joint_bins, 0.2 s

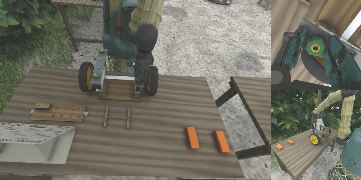R joints 167 -1 -80 122 15 -58 -115, 220 -672 261, 0 -1 -100, -47 88 0, 44. Torso joints 440. Base. Camera 279 -1115 768, -9 57 -82, 96 27 8

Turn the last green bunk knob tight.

134 129 133 128 121 129 68 101 128 128 128 128
